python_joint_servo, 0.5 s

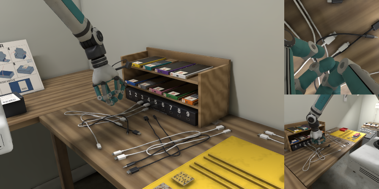R joints -24 26 114 154 -39 27, 541 137 75, 16 -22 -96, -95 -29 -9, 28, tips 0 -30 132, -20 6 94, 17 24 133, 4 4 131, 2 -6 132. Torso joints 641. Base. Camera 159 -779 459, 45 82 -34, 86 -50 -7
arm.servo_j([-0.412, 0.461, 1.992, 2.695, -0.674, 0.477])
arm.gripper.move(0.028)
arm.move_thumb(0.000, -0.030, 0.132)
arm.move_index(-0.020, 0.006, 0.094)
arm.move_middle(0.017, 0.024, 0.133)
arm.move_ring(0.004, 0.004, 0.131)
arm.move_little(0.002, -0.006, 0.132)
torso.move(0.641)
base.move(0.000, 0.000, 0.000)

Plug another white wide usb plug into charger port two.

arm.servo_j([-0.412, 0.465, 1.993, 2.693, -0.670, 0.481])
arm.gripper.move(0.034)
arm.move_thumb(0.000, -0.030, 0.133)
arm.move_index(-0.021, 0.006, 0.094)
arm.move_middle(0.018, 0.024, 0.133)
arm.move_ring(0.010, -0.014, 0.109)
arm.move_little(0.017, 0.006, 0.109)
